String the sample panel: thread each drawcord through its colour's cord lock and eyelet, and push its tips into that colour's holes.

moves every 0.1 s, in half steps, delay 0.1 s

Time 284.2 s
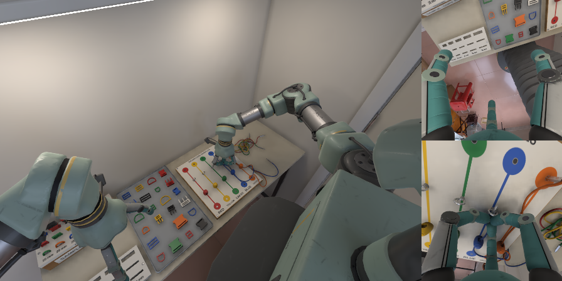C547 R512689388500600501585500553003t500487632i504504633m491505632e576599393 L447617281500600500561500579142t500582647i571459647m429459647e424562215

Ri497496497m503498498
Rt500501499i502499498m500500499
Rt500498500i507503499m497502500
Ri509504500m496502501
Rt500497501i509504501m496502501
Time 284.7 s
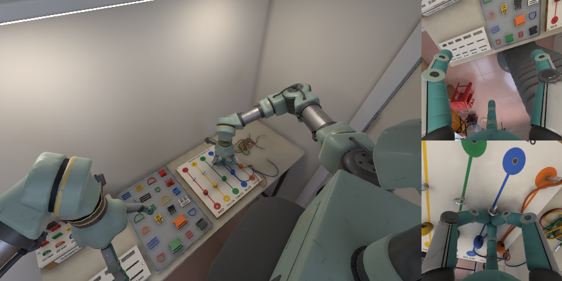C547 R512689388500600501585499553007t500487632i507505632m490506632e576599393 L447617281500600500561500579142t500582647i571459647m429459647e424562215

Ri507503501
R506498496500494500500t500499500i506501500
R517496492500484500500i504500500
R524496491500478500500i501499500
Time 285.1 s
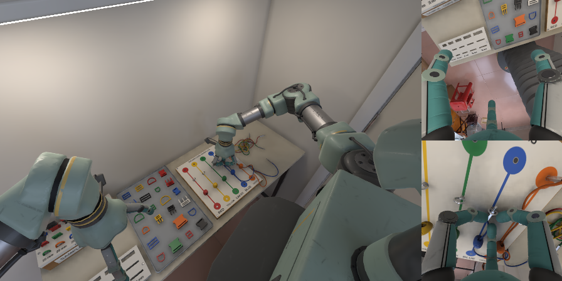C547 R513689388500600501584500555016t500484633i515509632m487508633e576599393 L447617281500600500561500579142t500582647i571459647m429459647e424562215

R524498491500478500500i498499500
R519502493500484500500i497499500
R510508498
R501510503
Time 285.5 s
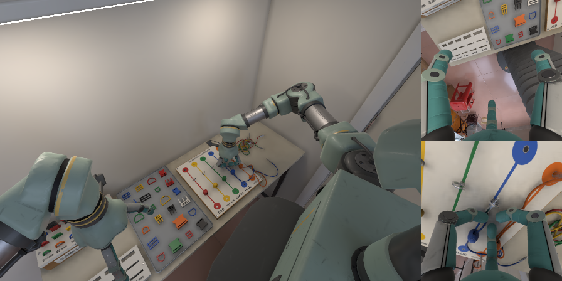C547 R516689386500600501577500564016t500484632i514508632m487508633e579599393 L447617281500600500561500579142t500582647i571459647m429459647e424562215

R495506506
R489500510
R488498512t500500501
R487498514
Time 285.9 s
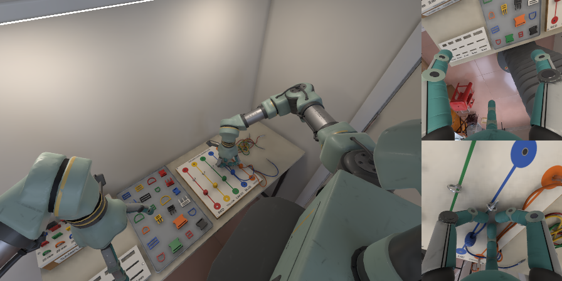C547 R515690388500600500576500565015t500485632i514507632m487508633e578599393 L447617281500600500561500579142t500582647i571459647m429459647e424562215

R489496515
R491486511
R495472506
R491464505500496500500t500498502
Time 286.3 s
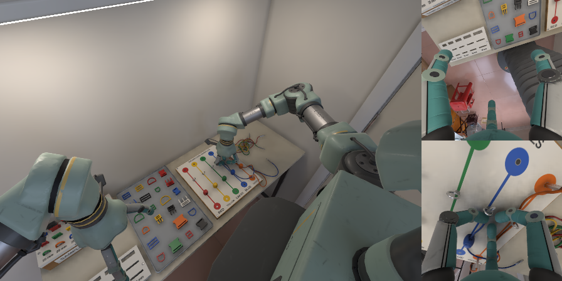C547 R514689390500600501576500565014t500486632i513507632m487508633e577599393 L447617281500600500561500579142t500582647i571459647m429459647e424562215

R484466506500490500500
R480474506500486500500t500499500
R486486502t500500499
hold
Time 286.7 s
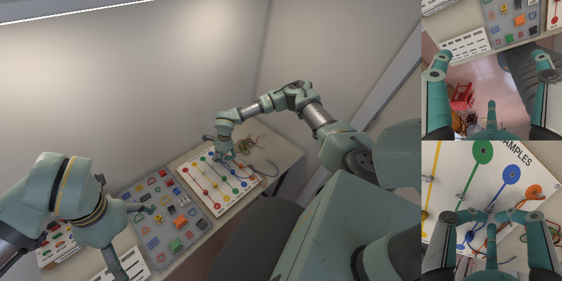C547 R511684392500600500572500569015t500484633i513507632m487508633e576596393 L447617281500600500561500579142t500582647i571459647m429459647e424562215

hold
hold
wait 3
R491500509500498500500t500499500i501501500m499501500
R484502517500494500500
